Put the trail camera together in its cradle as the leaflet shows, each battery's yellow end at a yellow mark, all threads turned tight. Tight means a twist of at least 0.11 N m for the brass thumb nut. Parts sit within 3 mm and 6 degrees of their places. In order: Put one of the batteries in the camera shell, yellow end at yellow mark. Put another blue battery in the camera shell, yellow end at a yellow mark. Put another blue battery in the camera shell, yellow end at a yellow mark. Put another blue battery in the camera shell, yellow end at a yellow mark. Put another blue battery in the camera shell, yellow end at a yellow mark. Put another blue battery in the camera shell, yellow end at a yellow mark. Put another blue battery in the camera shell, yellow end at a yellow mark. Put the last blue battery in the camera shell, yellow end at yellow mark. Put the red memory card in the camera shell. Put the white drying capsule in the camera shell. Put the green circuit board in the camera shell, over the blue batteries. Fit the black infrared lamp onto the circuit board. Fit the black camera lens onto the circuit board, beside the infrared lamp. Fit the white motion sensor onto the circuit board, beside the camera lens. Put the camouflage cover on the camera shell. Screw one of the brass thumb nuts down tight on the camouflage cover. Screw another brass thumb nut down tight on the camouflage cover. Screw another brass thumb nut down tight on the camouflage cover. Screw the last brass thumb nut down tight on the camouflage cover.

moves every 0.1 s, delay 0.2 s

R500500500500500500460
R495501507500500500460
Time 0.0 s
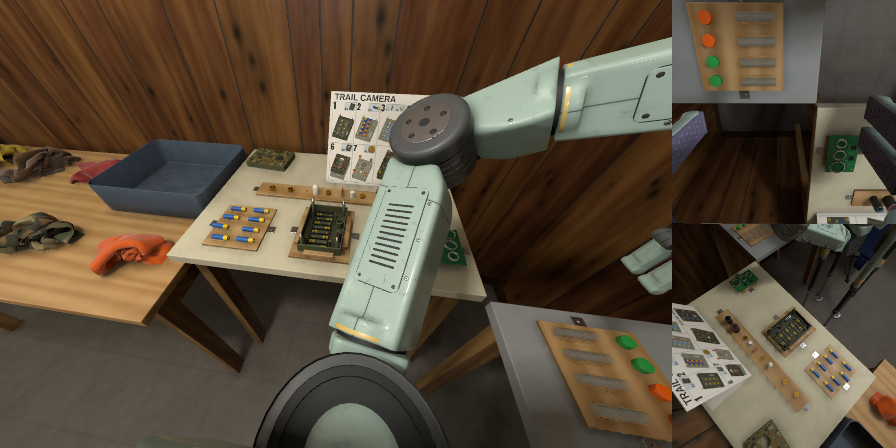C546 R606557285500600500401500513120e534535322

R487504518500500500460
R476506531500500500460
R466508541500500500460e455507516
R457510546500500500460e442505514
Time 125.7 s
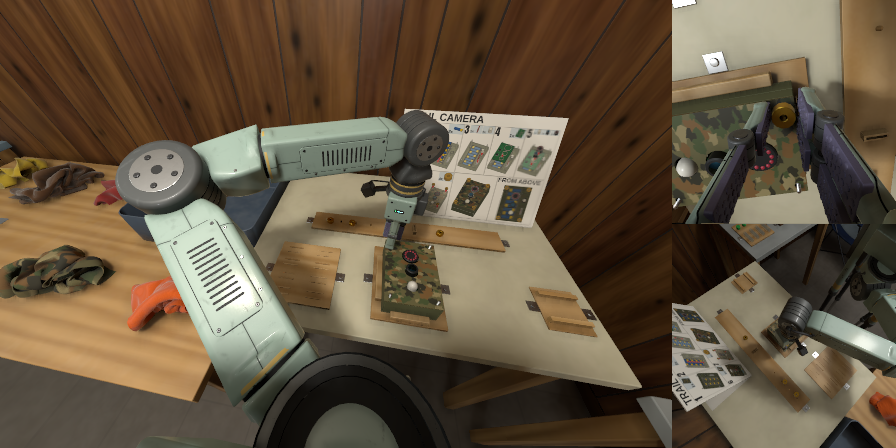C546 R534602340500600500530500595020e449545311

R500500500500559500500
R500500500500560500494
R500500500500561500500e501517507
R500500500500561500500e501507503
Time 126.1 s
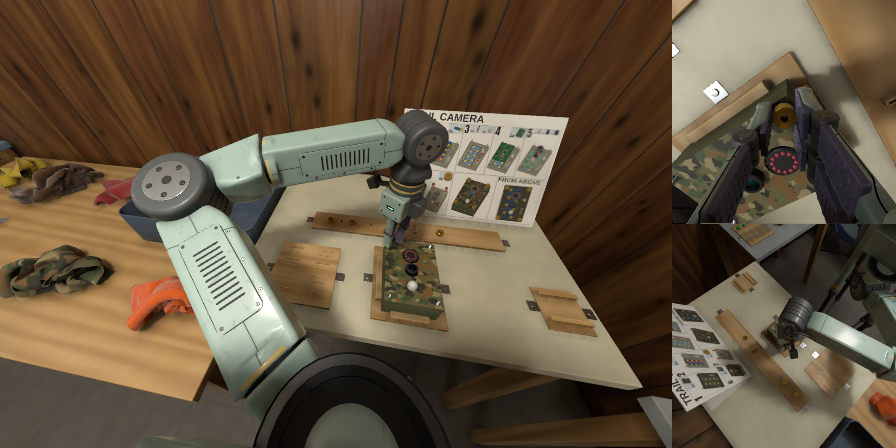C546 R534601340500600500577500564018e448551314

R501500499500561500500e501501501
R501500499500561500500e500499500
R500500499500562500500e499499499
R500500499500561500500e500501500
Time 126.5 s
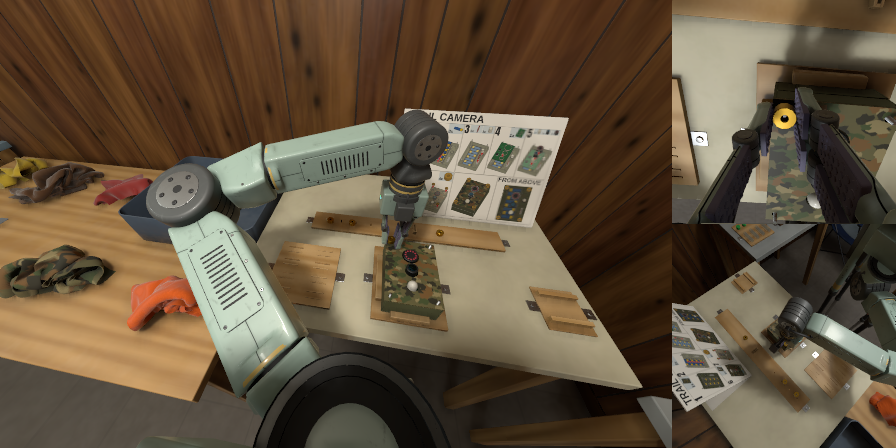C546 R534602340500600500598500481018e449556316

R500500499500561500500e500501500
R500500499499561500500e501499500
R500500499499561500500e501498500
R500500499500561500500e501499500
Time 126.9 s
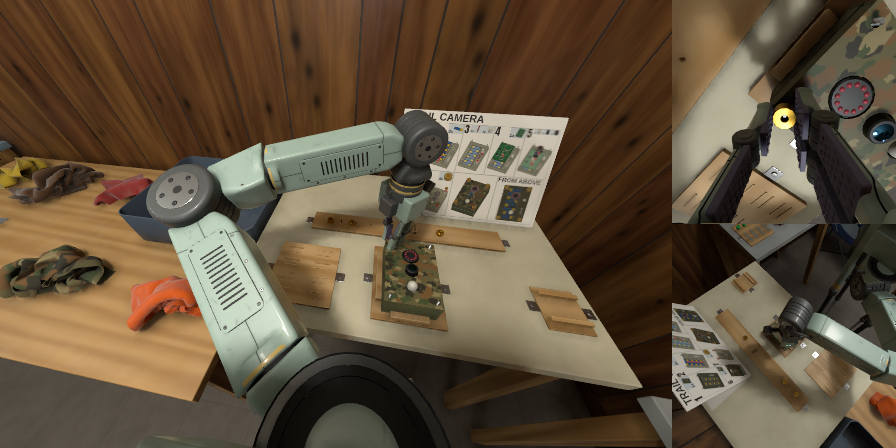C546 R534602340500600501546500411018e448556316

R500500499500562500500e501499500
R500500499500562500500e501500500
R500500499500561500500e501499500
R500500499500561500500e500500500
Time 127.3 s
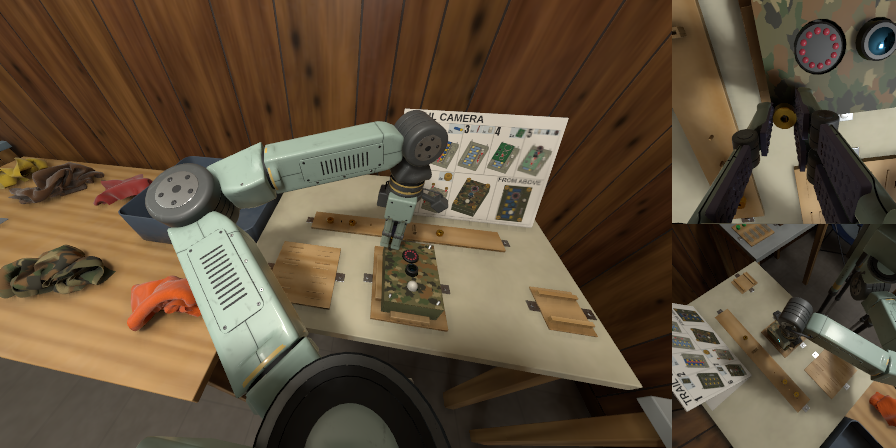C546 R534602340500600500459500409018e448556315

R500500500500560501500e501499501
R500500500500561501500e501500501
R500500500500561500500e501505502
R500500500500560500500e500500500
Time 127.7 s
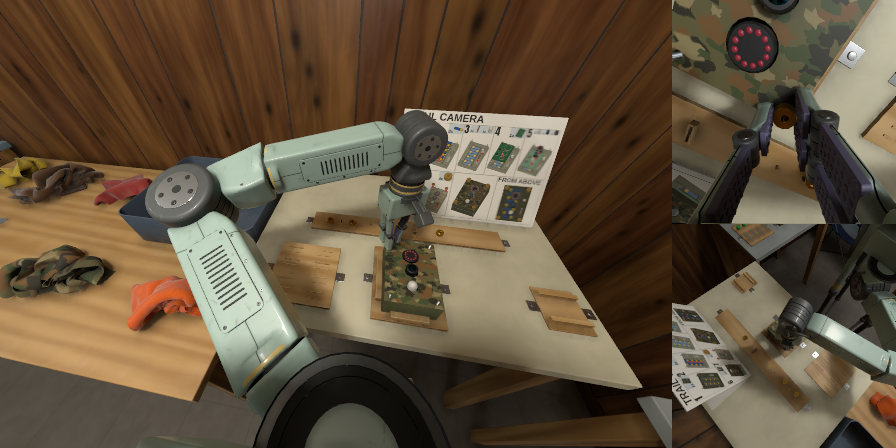C546 R534602340500600500403500475018e449556316

R500500500500561500500
R500500500500558500500
R500500500500536500500e502510504
R500500500500514500500
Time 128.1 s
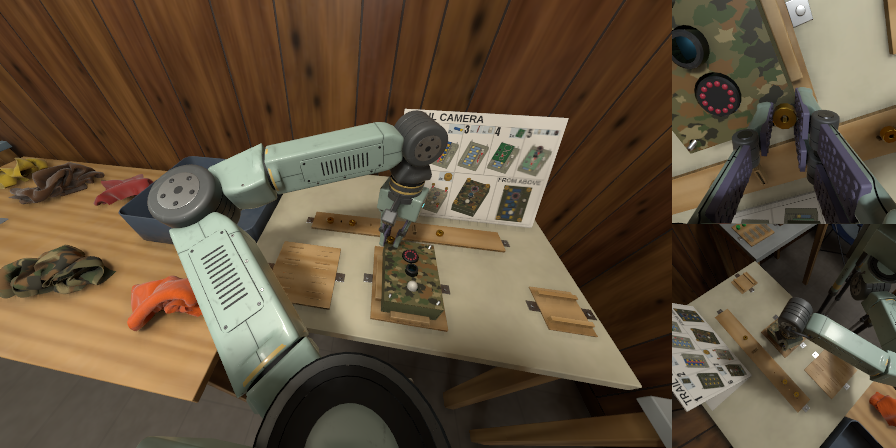C546 R534602340500600500420500560018e449558316

hold
hold
R500500500500475500510
R500500500500450500508
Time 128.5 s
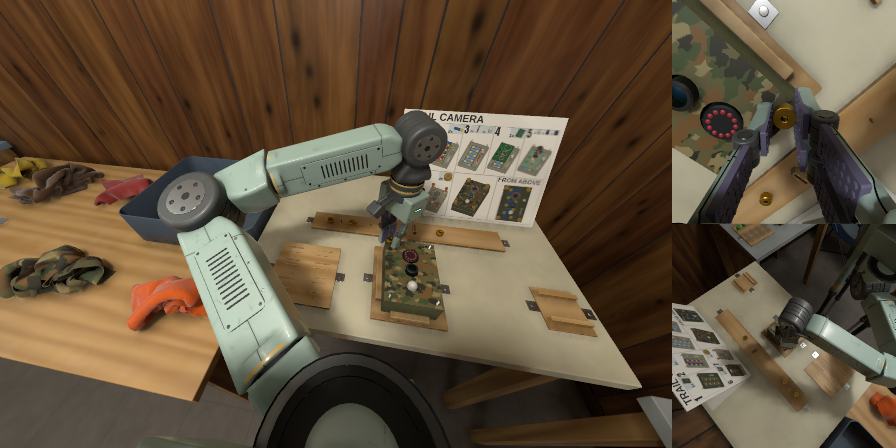C546 R534602340500600500444500583018e449560317

R500500500500439500500
R500499500500438500500
R500500500500438500500e500473489
R500500500500439500500e501477490
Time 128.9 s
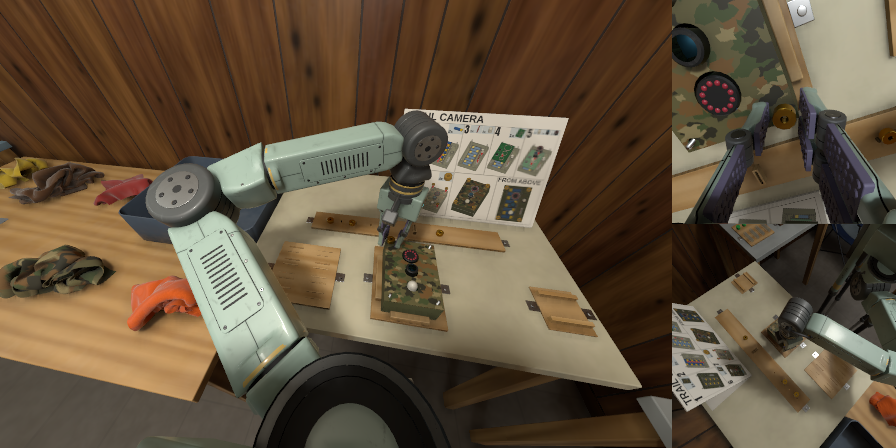C546 R534602340500600500408500539026e448555315

R500500500500440500500e500491496
R500499500500440500500e499502501
R500500500500438500500e499500500
R500500500500439500500e500499499
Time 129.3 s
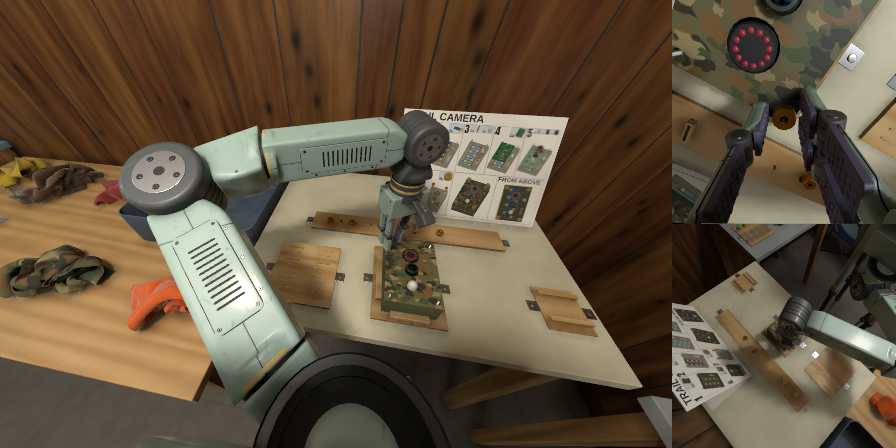C546 R534602340500600500412500452026e449546312

R500500500500439500500e500497498
R500500500500439500500e499502501
R500500500500440500500e499500500
R500500500500439500500e499503501
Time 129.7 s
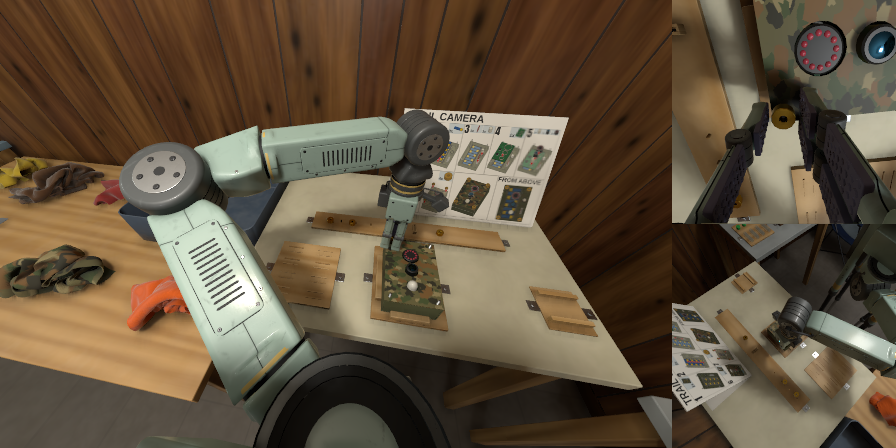C546 R534602340500600500483500401026e449546312

R500500500500439500500e499502500
R500500500500439500500e500501500
R500500500500438500500e500498499
R500500500500439500500e500497499
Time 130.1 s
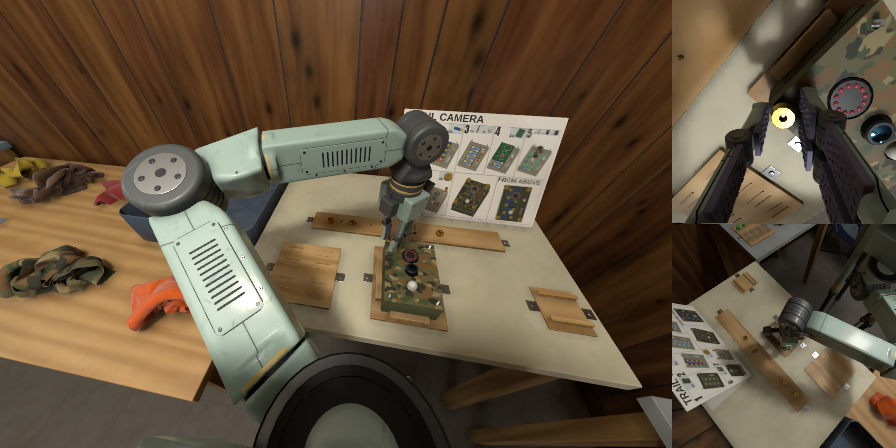C546 R534602340500600500566500424026e449547312

R500500500500440500500e500501501
R500500500500439500500e500499499
R500500500500438500500e500503501
R500500500500438500500e500501500
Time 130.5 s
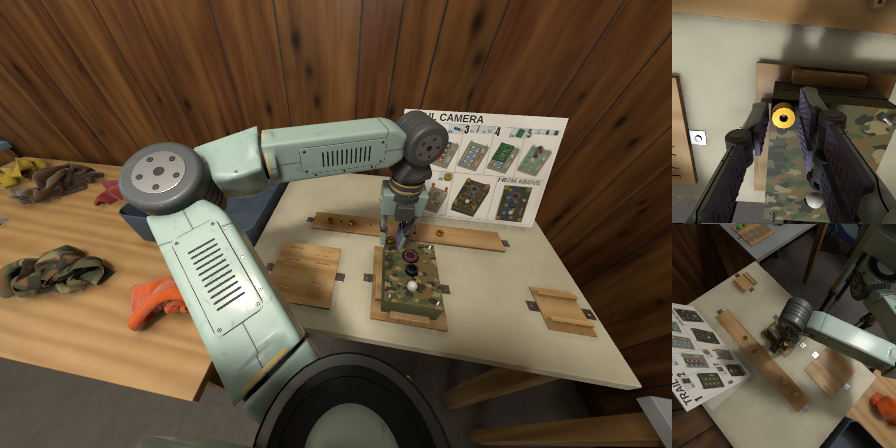C546 R534602340500600500600500504026e449546312

R500500500500439500500e500501501
R500500500500443500488
R500500500500465500500e501492497
R500500500500493500500
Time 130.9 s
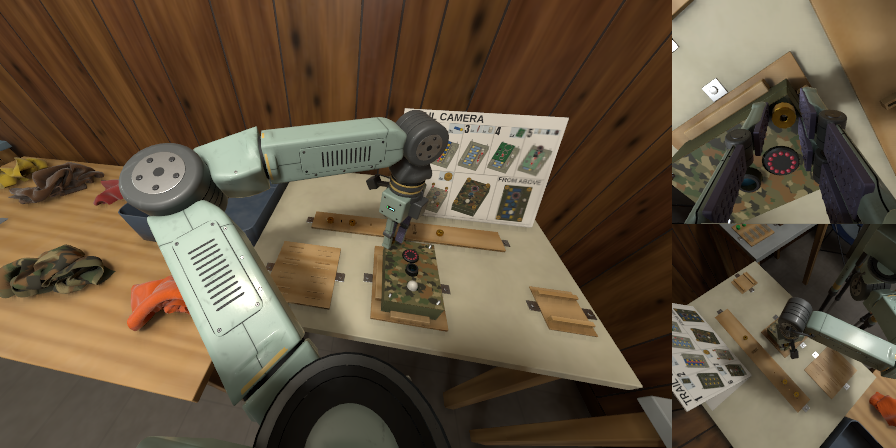C546 R534602340500600500558500581026e449546312

R500500500500524500500
R500500500500548500500
R500500500500559500500e500526511
R500500500500560500494
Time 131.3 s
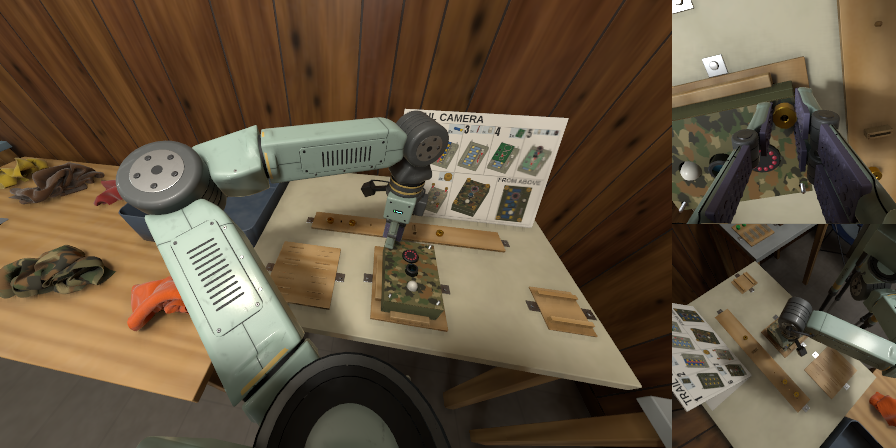C546 R534602340500600500545500589018e449546312

R500500500500561500500e501517507
R500500500500562500500e500506502
R500500500500561500500e500500500
R500500500500562500500e500500500
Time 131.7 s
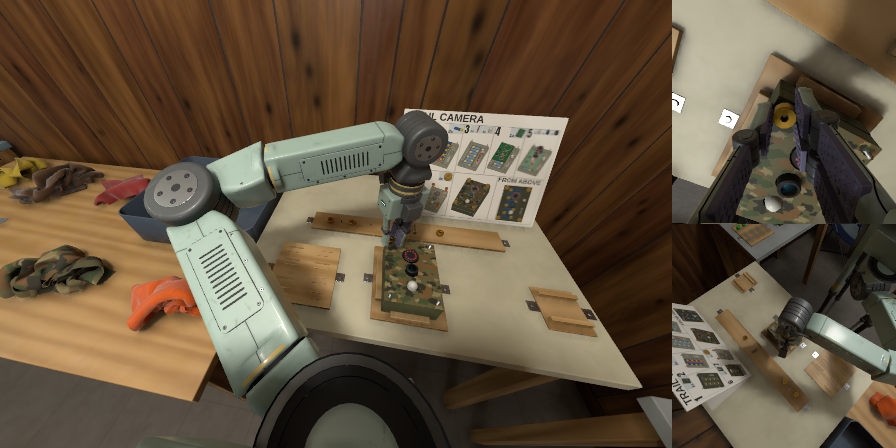C546 R534602340500600500597500523018e449555315

R500500500500562500500e501505502
R501500499500562500500e500501500
R501500499500561500500e501502501
R500500499500560500500e500498499
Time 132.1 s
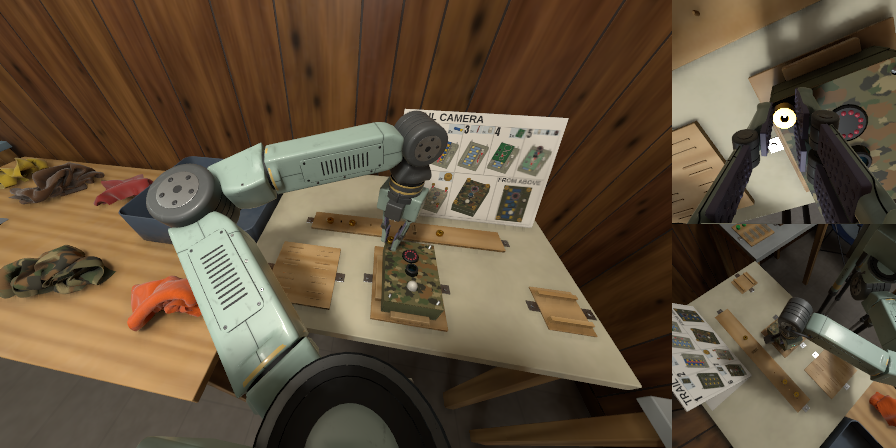C546 R534602340500600500579500438018e449556316

R500500499500562500500e500500500
R500500499500562500500e500497499
R500500499500562500500e501502501
R500500499500562500500e500498499
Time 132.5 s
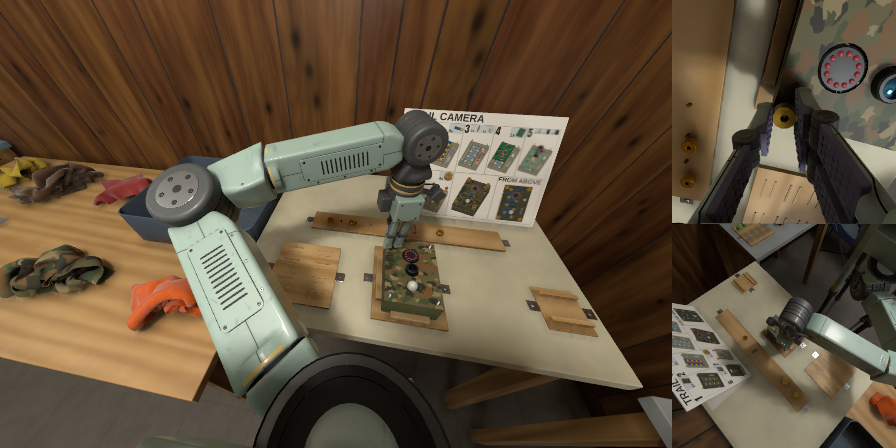C546 R534602340500600501501501400018e448556316

R500500499499560500500e501501501
R500500499499561501500e500498500
R500500499500561501500e501501501
R500500499500562500500e500497499
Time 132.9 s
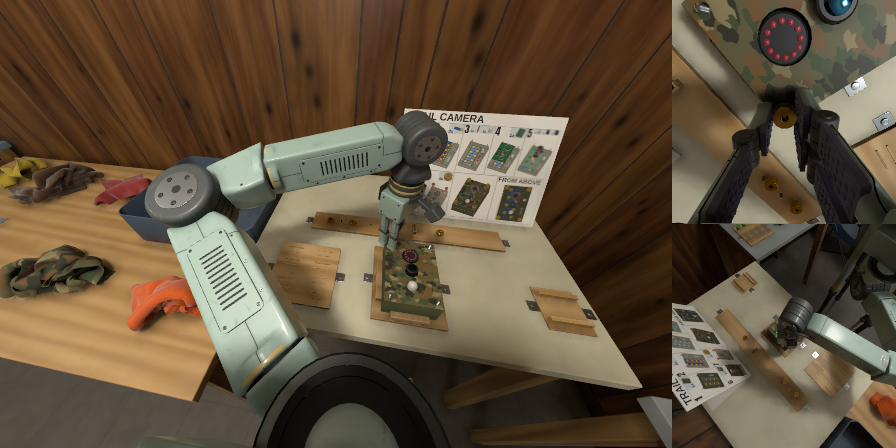C546 R534602340500600500422500437018e448556316

R500500499500560500500e501502501
R500500500500560500500e501499500
R500500500500562500500e502504502
R500500500500557500500
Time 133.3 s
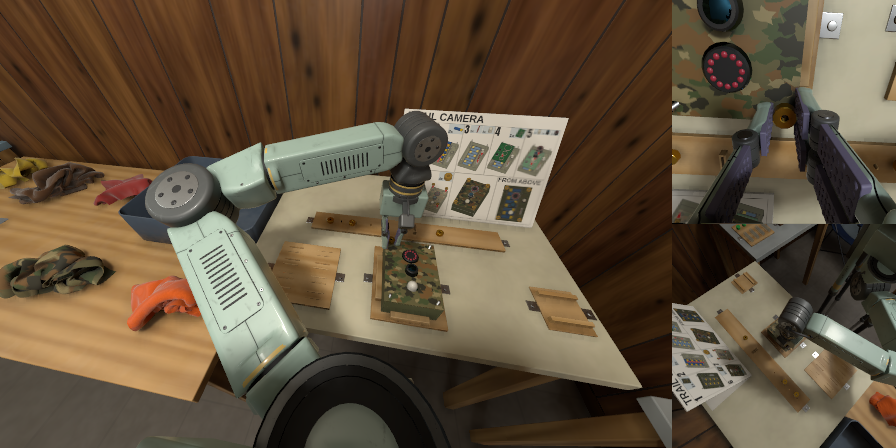C546 R534602340500600500402500521018e448556316

R500500500500537500500
R500500500500514500500
hold
hold
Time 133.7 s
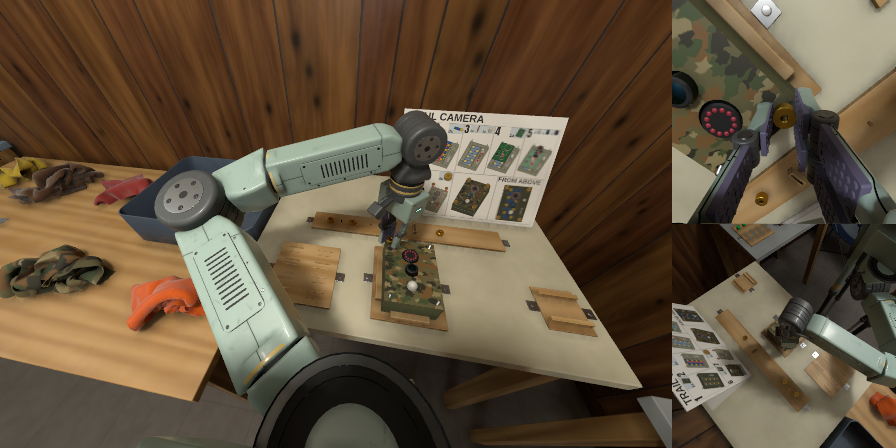C546 R534602340500600500443500582018e449560317

R500500500500475500510
R500500500500450500508
R500499500500439500500
R500499500500439500500e500473490
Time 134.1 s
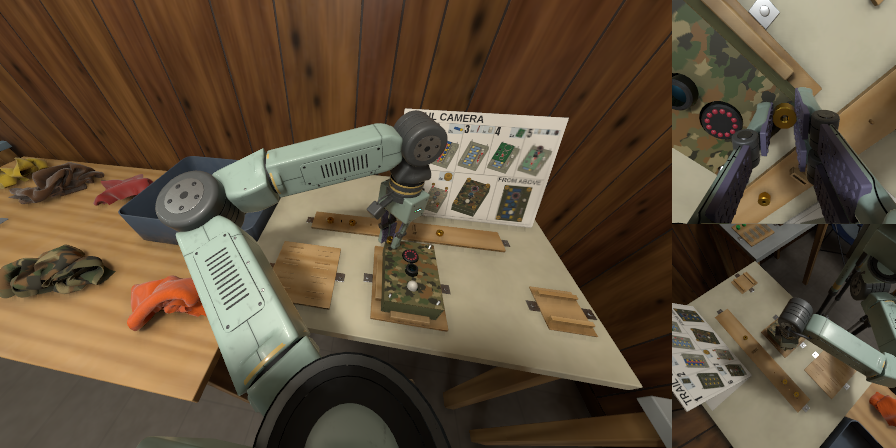C546 R534602340500600500435500576019e449559317

R500500500500438500500
R500500500500438500500e500484493
R500500500500440500500e500494497
R500500500500438500500e500499499
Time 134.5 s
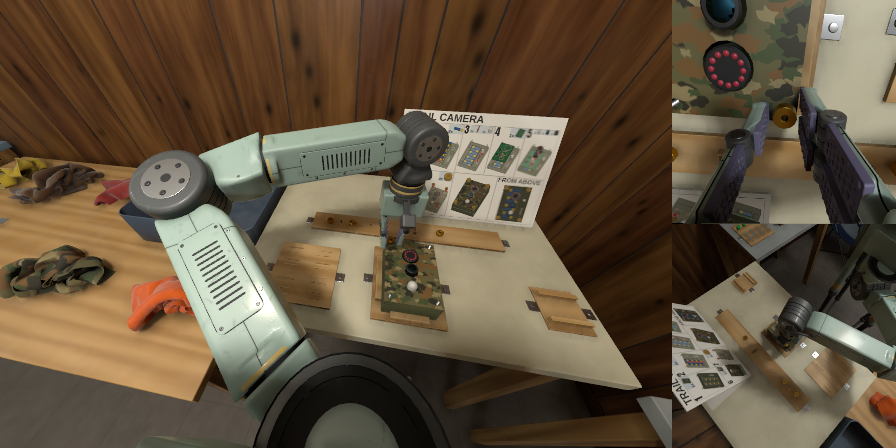C546 R534602340500600500400500496026e449548313

R500500500500438500500e500496498
R500500500500440499500e499502500
R500500500500439500500e499501500
R500500500500438500500e499503501
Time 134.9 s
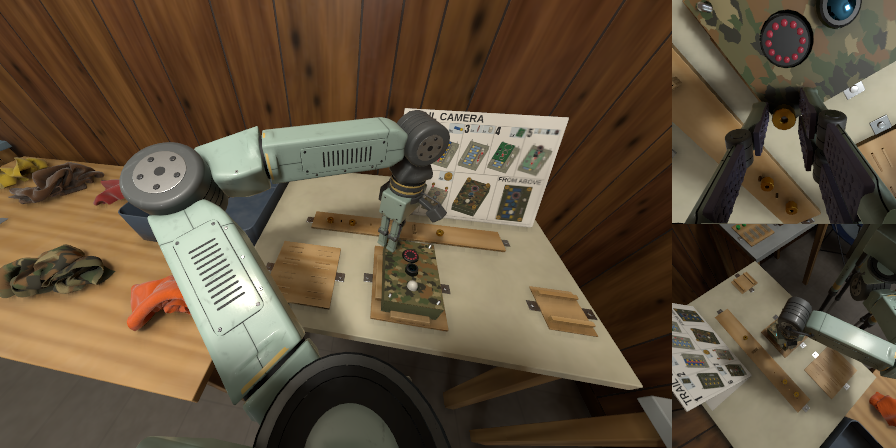C546 R534602340500600500441500420026e449546312

R500500500500439500500e500497499
R500500500500439500500e499500500
R500500500500438500500e499501500
R500500500500438500500e500501500
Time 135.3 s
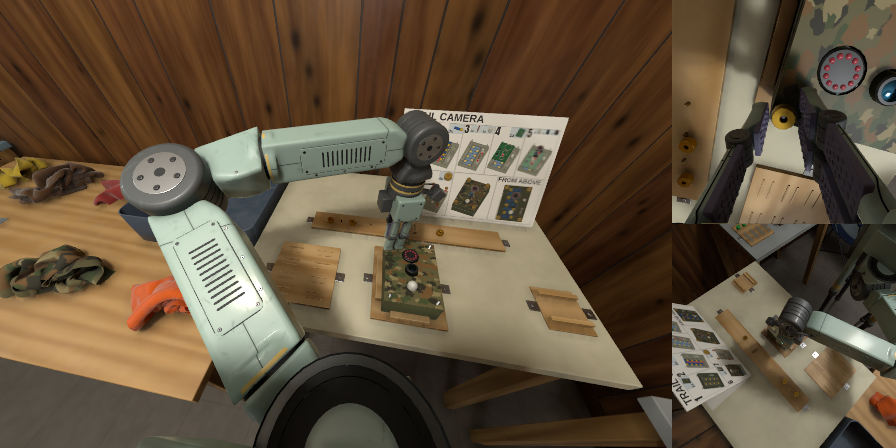C546 R534602340500600500525500403026e449546312

R500500500500439500500e500502501
R500500500500439500500e500499500
R500500500500439500500e500502501
R500500500500439500500e500497498
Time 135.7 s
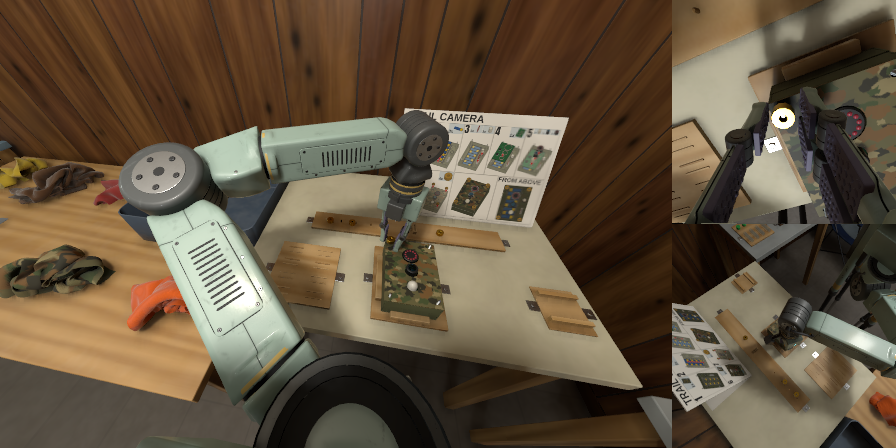C546 R534602340500600500592500460026e449546312

R500500500500438500500e500500500
R500500500500438500500e500499500
R500500500500439500500e500501501
R500500500500443500484
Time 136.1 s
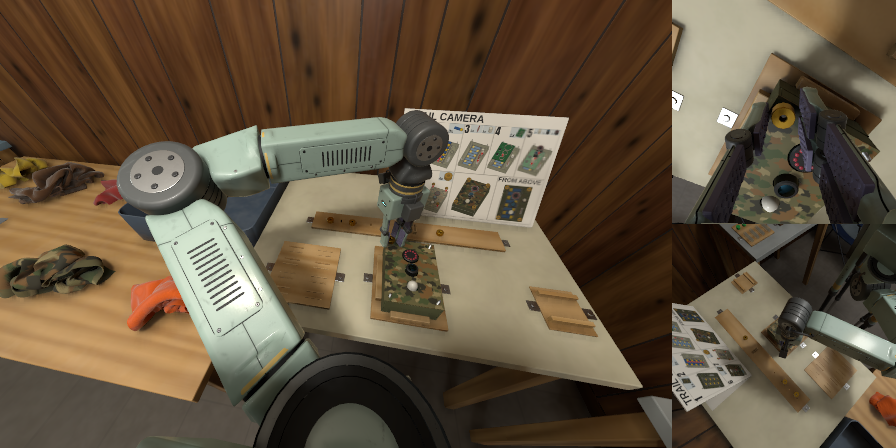C546 R534602340500600500589500547026e449546312

R500500500500464500500
R500500500500491500500e500499499
R500500500500523500500
R500500500500546500500
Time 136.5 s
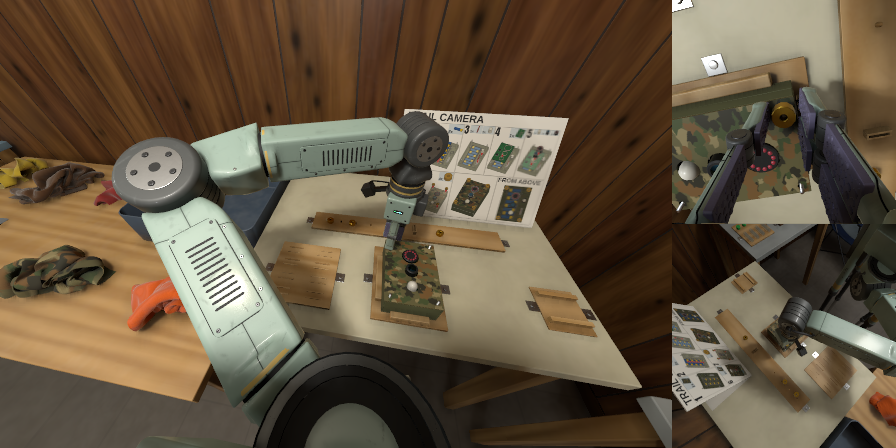C546 R534602340500600500533500594023e449543311

R500500500500557500500
R500500500500559500500e500526511
R500500500500559500500
R500500500500558500500e502509504
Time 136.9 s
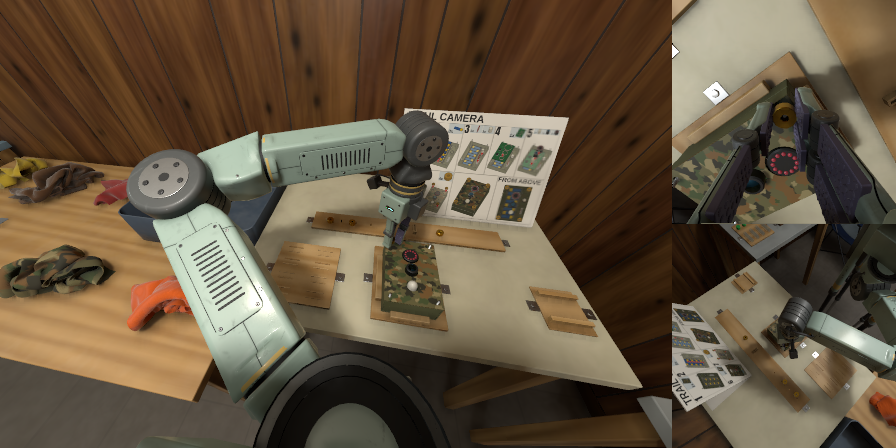C546 R534602340500600500577500564018e448550313

R501500500500559500500e501502501
R501500500500559500500e500497499
R500500500500559500500e500500500
R500500499500559500500e500500500
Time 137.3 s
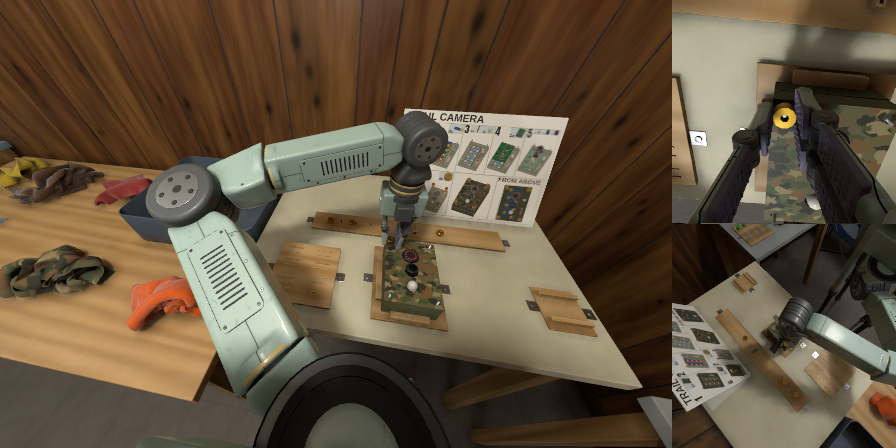C546 R534602340500600500598500482018e449556316

R500500499500559500500e501502501
R500500499500560500500e500498499
R500500499500560500500e500498499
R500500499500560500500e501502501
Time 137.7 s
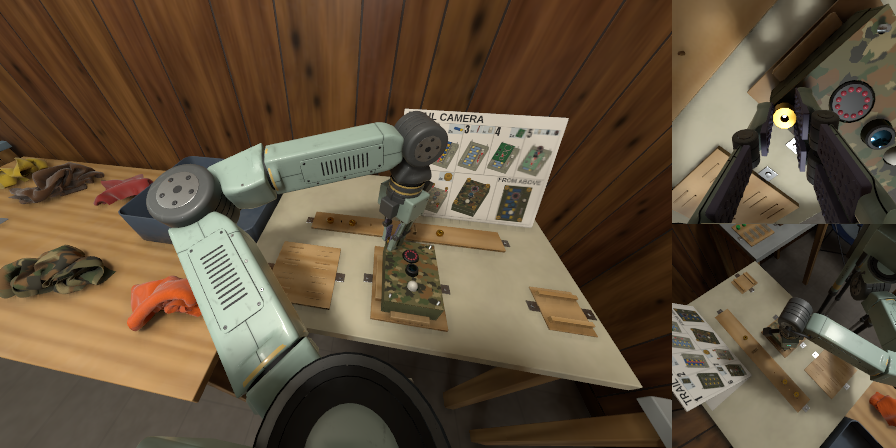C546 R534602340500600500551500414018e448556316

R500500499500558500500e501501501
R500500499500558500500e501502501
R500500499500559501500e501497500
R500500499500558501500
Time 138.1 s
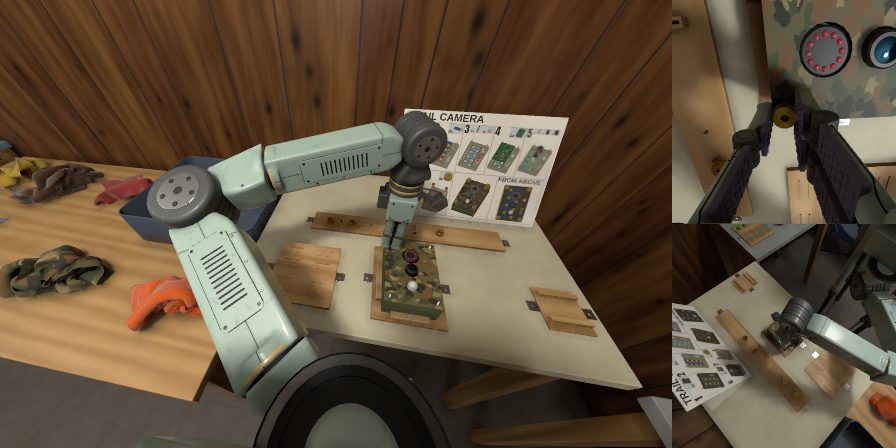C546 R534602340500600500467500405018e448556316

R500500499500549500500e501500500
R500500499499538500500e500495498
R500500499500527500500
R500500500500520500500
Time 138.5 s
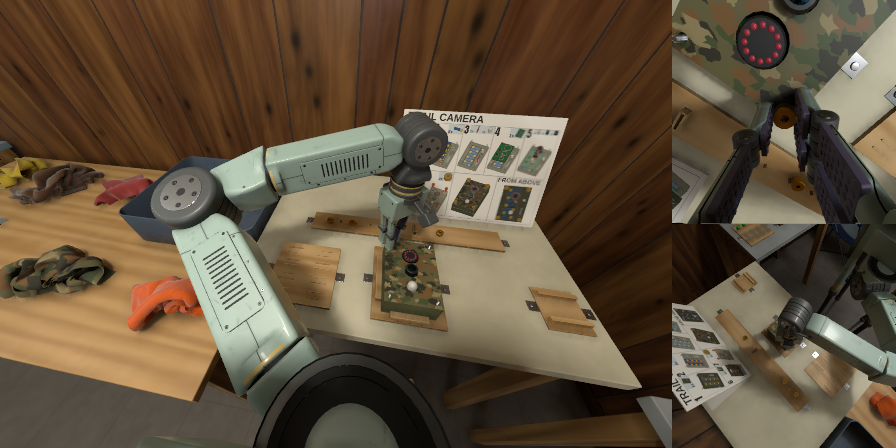C546 R534602340500600500409500458018e449557316

R500500500500492500500
hold
hold
hold
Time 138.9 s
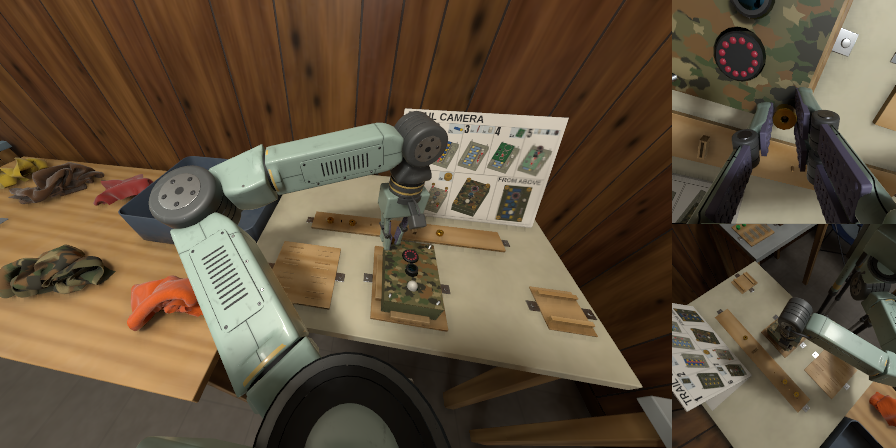C546 R534602340500600500403500477018e449556316

hold
R500500500500507500500
R500500500500512500500
R500500500500509500500
